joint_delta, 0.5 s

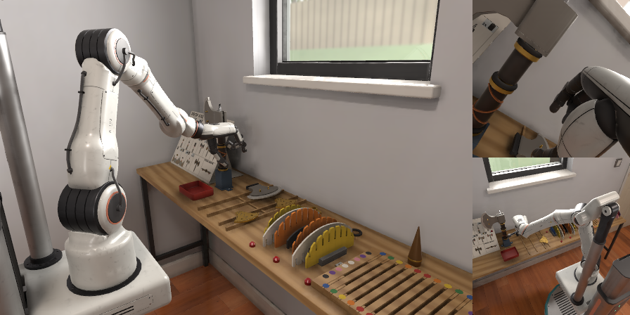R joints -42 14 116 96 -48 -47, 641 313 171, 46 -6 -88, 88 -4 47, 47, tips 21 19 176, 21 113 178, 9 62 105, -14 57 94, -30 55 85. Torso joints 369. Base. Camera -50 -785 555, 51 81 -29, 84 -55 -4

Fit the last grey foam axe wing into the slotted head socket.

R618592348845666020501t500500500i500500500m500500500r500500500l501500500 B500500500
